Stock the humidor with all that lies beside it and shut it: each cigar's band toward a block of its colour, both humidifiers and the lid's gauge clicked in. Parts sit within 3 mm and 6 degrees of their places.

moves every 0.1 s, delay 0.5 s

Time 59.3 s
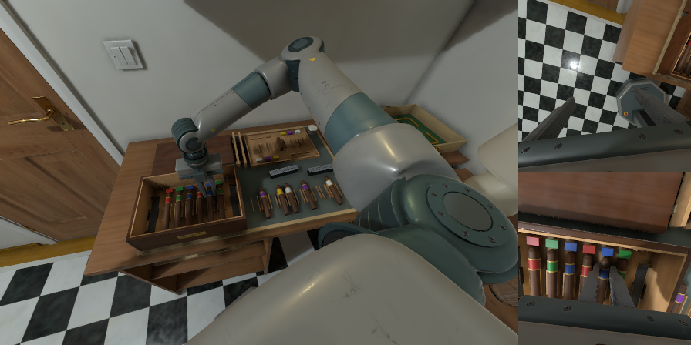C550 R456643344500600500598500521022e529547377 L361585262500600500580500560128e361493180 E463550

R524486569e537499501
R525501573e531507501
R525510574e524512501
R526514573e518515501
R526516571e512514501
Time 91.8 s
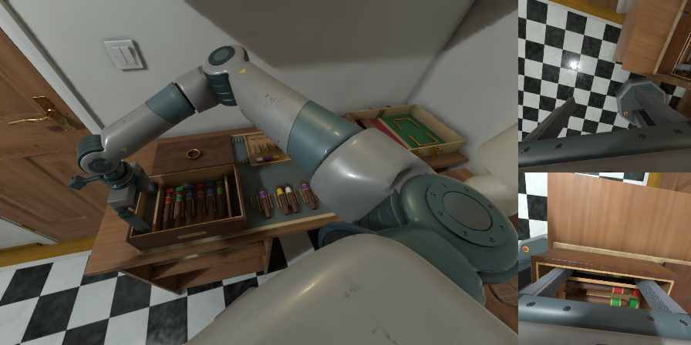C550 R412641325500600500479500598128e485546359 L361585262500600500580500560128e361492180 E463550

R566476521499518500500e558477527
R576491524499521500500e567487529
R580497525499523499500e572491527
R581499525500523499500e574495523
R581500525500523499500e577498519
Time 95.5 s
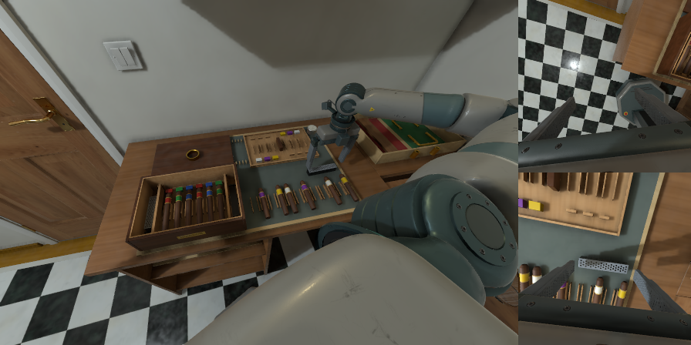C550 R564636374500600500597500524128e635558329 L360585262500600500580500560128e360493181 E463550

R499519498
R499524498
R500521499500501500500
R501513499
hold
hold
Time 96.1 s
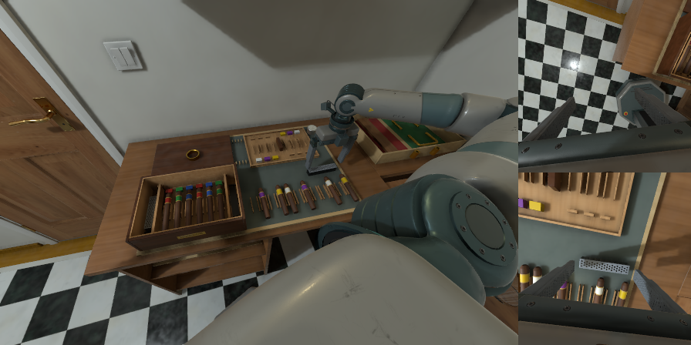C550 R563637374500600500597500524128e635557329 L360585262500600500580500560128e360493181 E463550

hold
R500499499500500500460
R500499499500500500460
R500499499500500500490
R500499499500500500490
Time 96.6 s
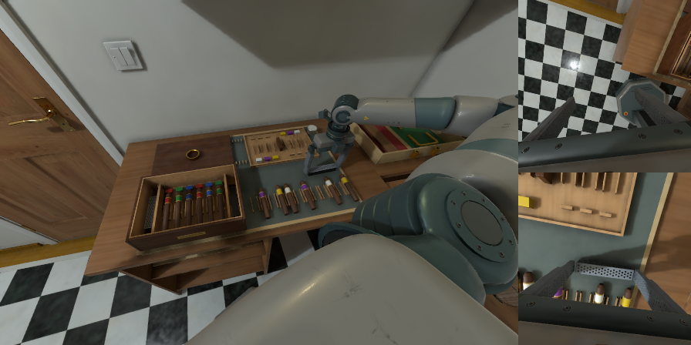C550 R563644374500600500597500524128e634557331 L360585262500600500580500560128e360493181 E463550

R500497499500500500490
R499486499
R496474497500498500500
R479468491500489500500
R461469483500480500500
R442474476500471500500
R432479472500466500500
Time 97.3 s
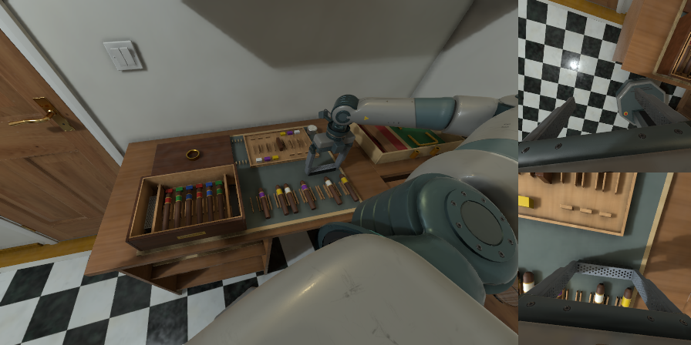C550 R563644374500600500597500524119e634557331 L360585262500600500580500560128e360493181 E463550

R428482469500463500500e450475553
R427483467499462501500e441471555
R427482467499462501500
R427482468499462501500
R427482468500462501500
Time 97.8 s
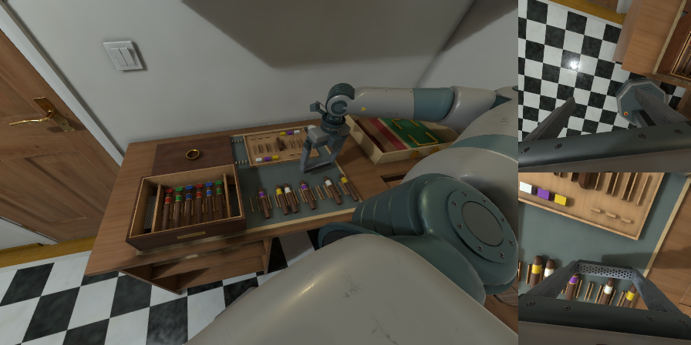C550 R553633370500600500591500541119e630554337 L360585262500600500580500560128e360493181 E463550

R426483468500463501500e415472543
R427484468500463501500e411473536
R426485468499463501500e407474529
R428487468499463500500e408478522
R431490470499465501500e412483514
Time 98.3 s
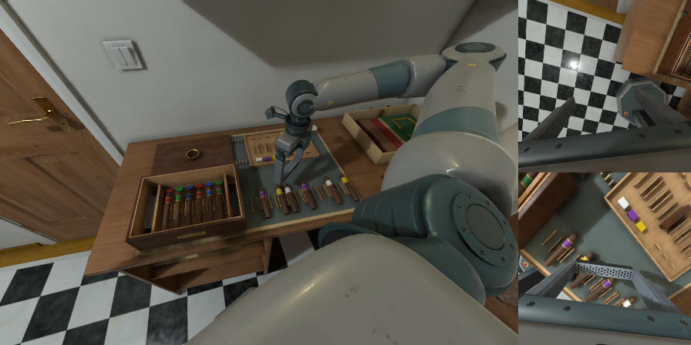C550 R523626358501600500557499582119e606542359 L360585262500600500580500560128e361493181 E463550

R446498476500472501500
R464505483500481501500
R482507491500490501500
hold
hold
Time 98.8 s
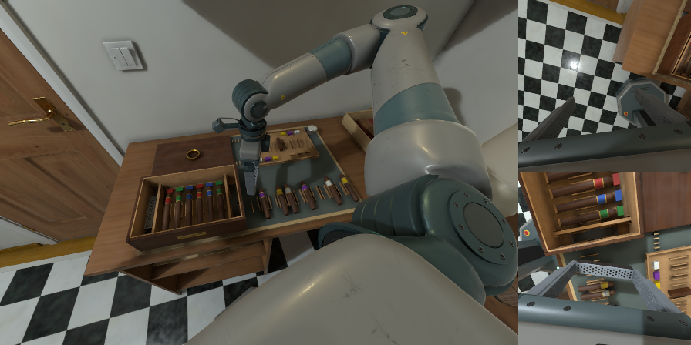C550 R493620345500600500507500600119e570531374 L360586262500600500580500560128e361493181 E463550

R501500500
hold
hold
hold
hold
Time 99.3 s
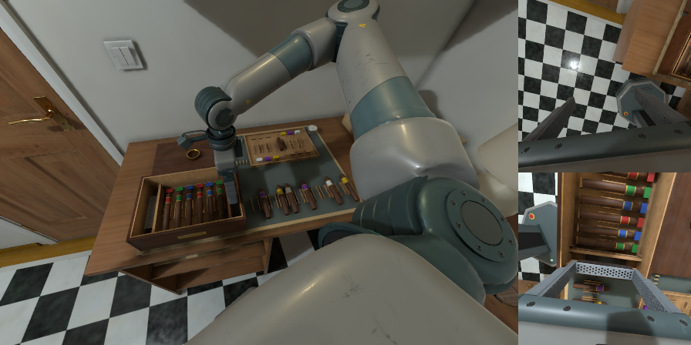C550 R478621338500600500480500598119e550529376 L361585262500600500580500560128e361493180 E463550

R503499500
hold
hold
hold
hold
R501509500500500498500
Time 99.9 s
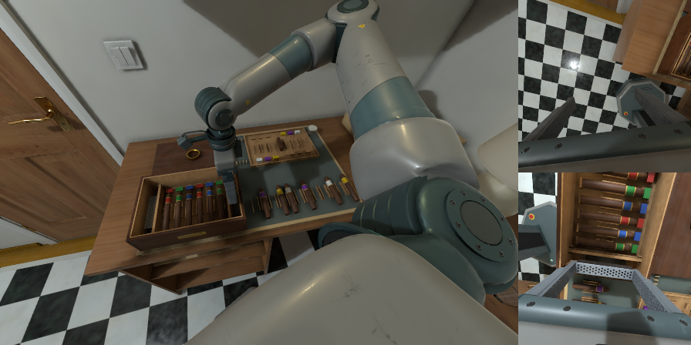C550 R477621339500600500480500598119e550530376 L360585262500600500580500560128e361493180 E463550

R502519500501500497500
R502531499501500495500
R502536499502500494500
R502537499501500494500e474519502
R502532500501500495500
R502523500501499497500
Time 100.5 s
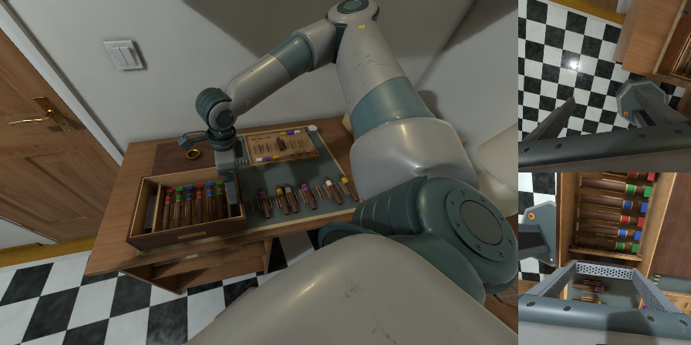C550 R478623339501600500480500598119e550530376 L360585262500600500580500560128e361493180 E463550

R501514499
R500507499
R499503499500500501500
R499502499499500503500
R500502499499500506500
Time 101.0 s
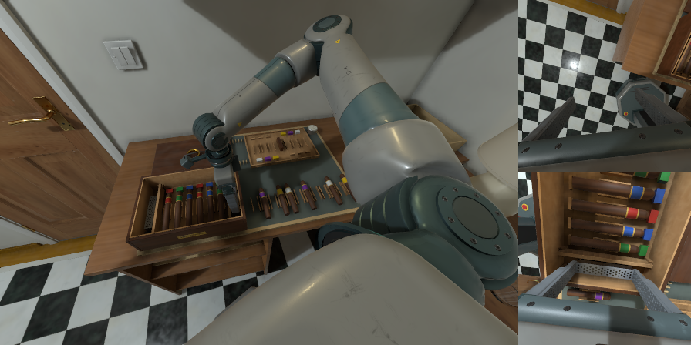C550 R478637339509600501480500598119e541537377 L361585262500600500580500560128e361493180 E463550

R502504500498500508500
R502505500498500508500
R502504500
R502502499500500503500
hold
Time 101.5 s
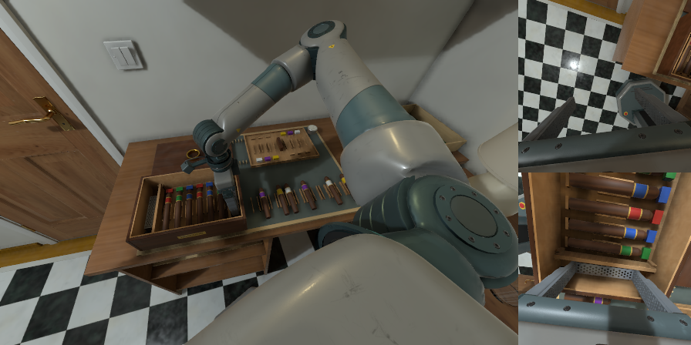C550 R478640339508600502479500598119e539540378 L361585262500600500580500560128e361493180 E463550

hold
hold
hold
R501507499
R501512499
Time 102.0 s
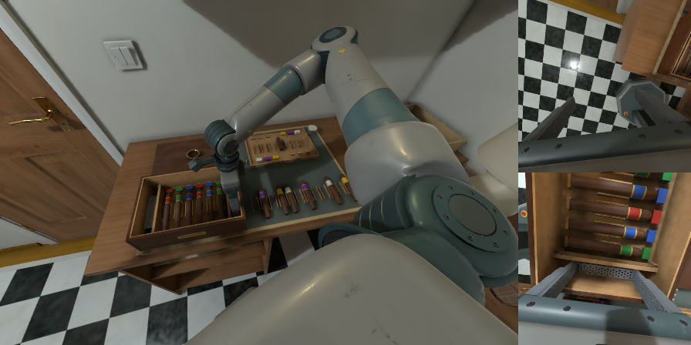C550 R478641339500600500479500598119e546542378 L360585262500600500580500560128e361493180 E463550

R501516500
R501519500
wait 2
R502512500
R502506500
R502502499
